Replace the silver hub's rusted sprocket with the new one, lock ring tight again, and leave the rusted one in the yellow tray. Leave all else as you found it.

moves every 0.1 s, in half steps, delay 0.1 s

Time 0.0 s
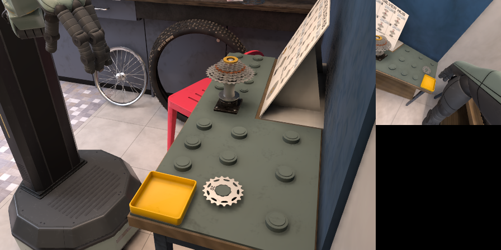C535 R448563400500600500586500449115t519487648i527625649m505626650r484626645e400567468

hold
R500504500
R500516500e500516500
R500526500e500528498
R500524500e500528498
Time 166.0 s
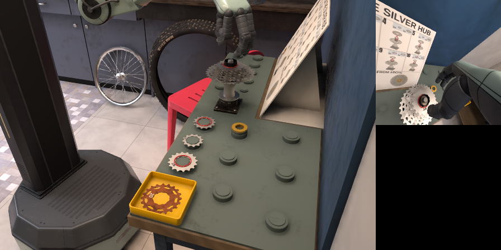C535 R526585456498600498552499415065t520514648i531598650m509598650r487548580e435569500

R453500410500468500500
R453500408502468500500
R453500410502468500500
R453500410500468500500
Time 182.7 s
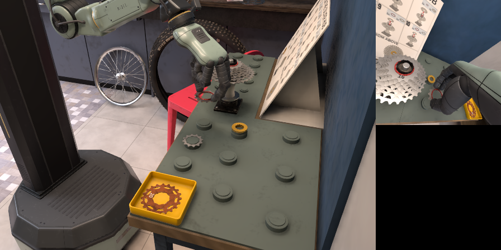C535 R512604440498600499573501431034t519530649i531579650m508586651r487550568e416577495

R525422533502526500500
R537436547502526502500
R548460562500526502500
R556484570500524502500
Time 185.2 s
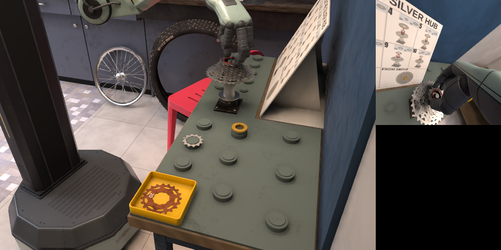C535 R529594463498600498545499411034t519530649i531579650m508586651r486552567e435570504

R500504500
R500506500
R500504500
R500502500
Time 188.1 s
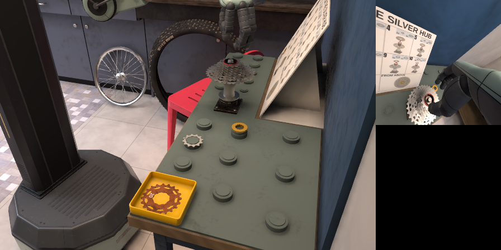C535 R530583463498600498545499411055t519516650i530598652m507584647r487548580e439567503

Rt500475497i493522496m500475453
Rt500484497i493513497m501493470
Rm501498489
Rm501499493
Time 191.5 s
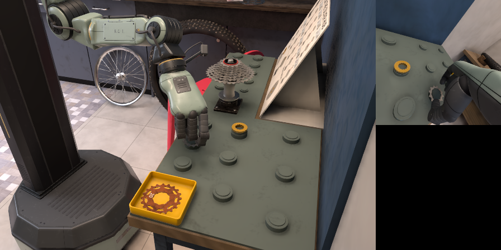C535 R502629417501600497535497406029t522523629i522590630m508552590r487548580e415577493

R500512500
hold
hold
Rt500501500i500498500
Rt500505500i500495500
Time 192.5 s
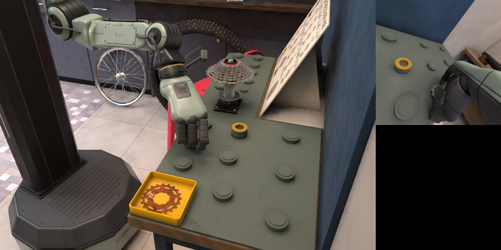C535 R502631417501600497535497406025t522526629i522586631m508552590r487548580e415577493

Rt500507498i501493497
Rt500508498i501492497m500500496r500500496
Rm500500496r500500497
Rr500500497
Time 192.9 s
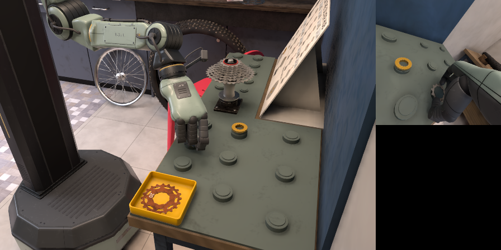C535 R502632417501600497535497406024t523526628i522586630m508552585r487549575e415577493

Rm501500496r500500497
hold
R500498500m500500496r500501497
R500490500
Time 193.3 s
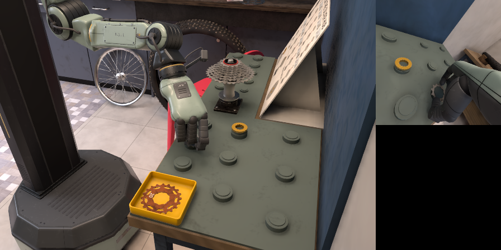C535 R502631417501600497535497406024t523526629i522586630m508553580r487549572e415577493

R500476500m500500497r500501497
R500456500
R500438500m500501498r500501498
R500422500
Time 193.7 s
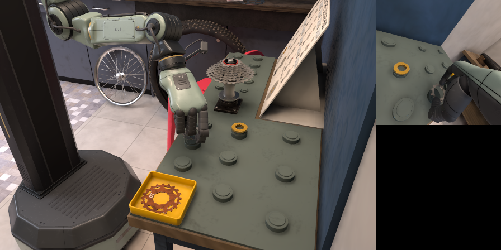C535 R502622417501600497535497406024t523526629i522586630m508553577r487550569e415577492

R500412500
R500406500
R504406504
R511414516
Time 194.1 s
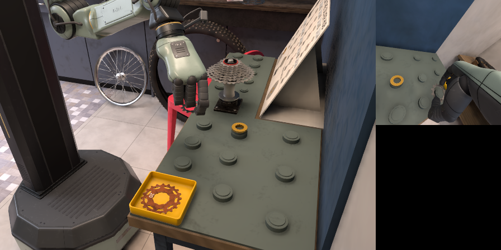C535 R502604417502600497535496406025t523526629i522586630m508554576r487551568e417576491

R519424531
R530444551502498502500
R542466569500494502500
R548486578500494500500
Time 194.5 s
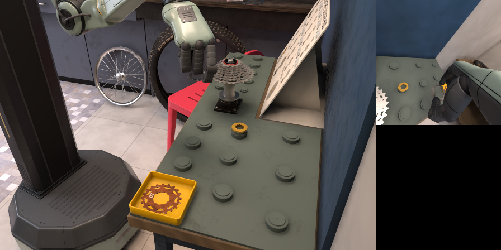C535 R507590426501600497536497407025t523526629i522586630m508554576r487551568e424573490

R547496580502494500500
R547500580502494500500
R547500580500494500500
R547500580500494500500
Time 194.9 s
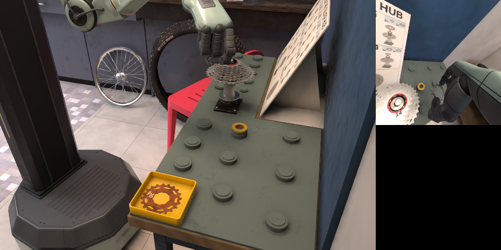C535 R519589446501600497541497409025t523526629i522586630m508554576r487551568e429572498

R546502577502494500500
R538516565502496500500
R529532547500496500500
R515536526
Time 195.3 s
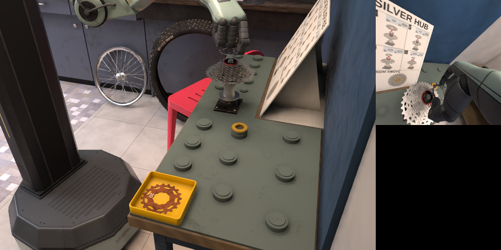C535 R527591460501600497544497410025t523526629i522586630m508554576r487551568e433571502

R506532510
R500520502
R500506500
R500500500t499507498r500501500
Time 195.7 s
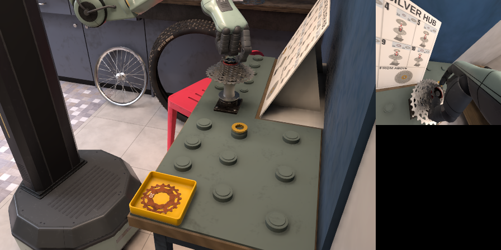C535 R528597462501600497544497410025t523526629i522586630m508554576r487551568e431572504

hold
hold
R500502500500498506500
R498506500500494510500
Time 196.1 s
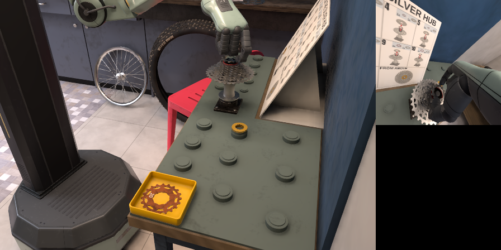C535 R528597462500600497545498411025t522526629i522586630m508554576r487551568e432572504

R500508500
R500508500500500502500
R500504500
R500502500
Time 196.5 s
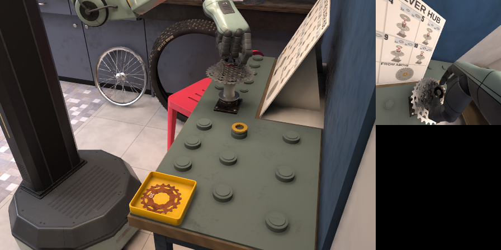C535 R528599462497600497546499411025t522526629i522586630m508554576r487551568e433571504

R500502500
hold
R498502500
R498502500
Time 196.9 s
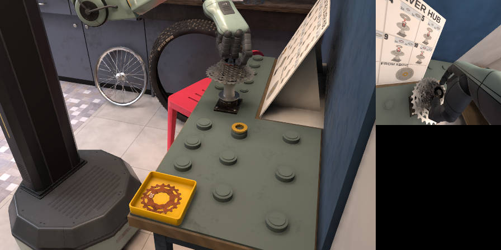C535 R528599462497600497546499411025t522526629i522586630m508554576r487551568e432571504

hold
R500502498
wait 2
Rt500505499i501494498
Rt500502500i500498500
Rt500499500i500501500
hold
Rt500498500i500502500
hold
Rt500498500i500502500
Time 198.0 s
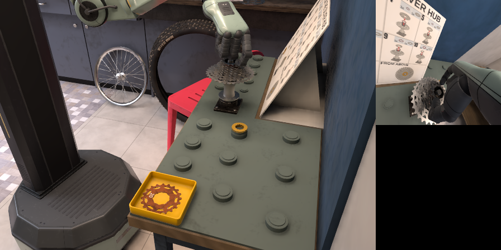C535 R528600462497600497546499411026t522525629i522587630m508554576r487551568e432571504

Rt500498500
R500498500t500499500
R500484500m500499504r500499504
R500470500m500500507r500499506
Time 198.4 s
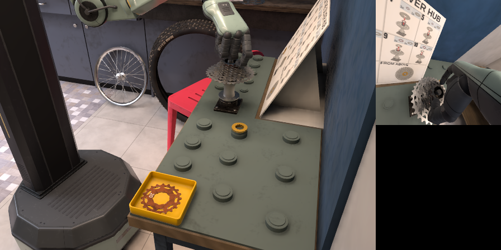C535 R528600462497600497546499411029t522523629i522589630m508554576r487551568e432572504

R500460500m500501508r500499506
R500458498500498500500m500500507r500499506
R502466490500492500500m500499506r500498505
R503478478500484500500m500499505r500498504
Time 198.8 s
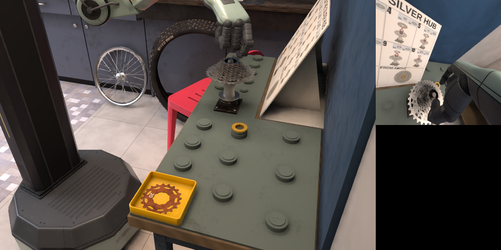C535 R528592462497600497547499412029t522523629i522589630m508554585r487550575e434570503

R503490464500474500500r500499503
R503498454500466500500
R504508450502464498500
R504514450502466498500
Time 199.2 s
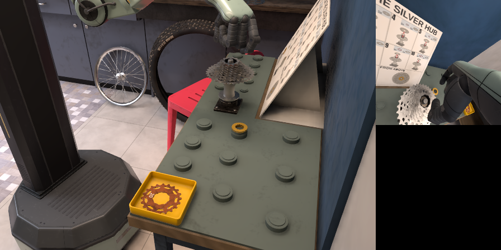C535 R529589455497600496563499422029t522523629i522589630m508552589r487548580e434570499

R503520458502466498500
R503522468502464498500
R501528474500466498500
R501534474500466498500
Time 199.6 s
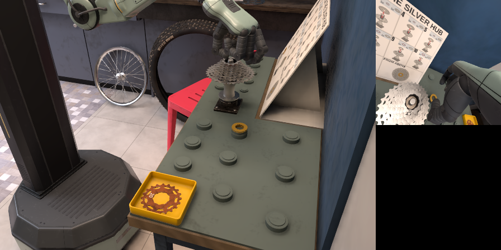C535 R530593445498600498582500442029t522523629i522589630m508553589r487548580e431570492

R503538472502466498500
R503538470502466498500
R503538470502464500500
R503538472502464500500
